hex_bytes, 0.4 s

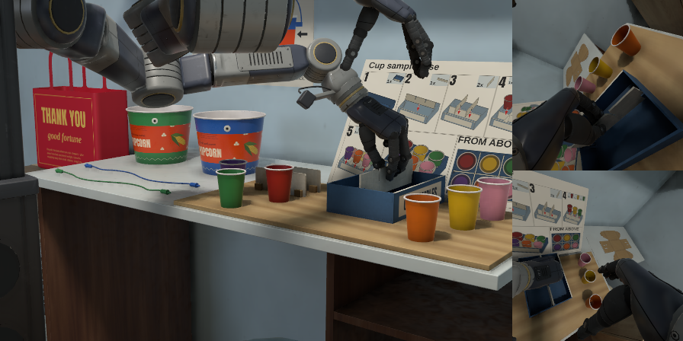R 203 49 1132, -8 99 8, 100 8 1, 96, tips 15 -12 123, 21 106 124, 4 106 125, -13 107 122, -28 104 102. L 239 243 1252, 21 96 18, -76 4 65, 0, tips 15 -39 124, 24 -53 125, 6 -53 125, -10 -43 56, -22 -42 50. Base. Camera 319, 0 19 98, 100 1 0

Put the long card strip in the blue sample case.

80080080080080080000080080080080080080080080080080080080080080080085280592B800800800FFF800800800800800800800800800800800800800800800800800800
